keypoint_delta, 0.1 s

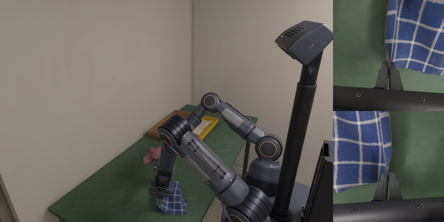R -59 866 1012, -19 98 -8, -98 -19 7, 3. L -69 865 860, -18 98 9, 98 18 -6, 3. Base. Camera 922, -1 40 92, 100 4 0

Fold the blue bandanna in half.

R479525502491500500483496501 L478526502482498500492498500 B500500500
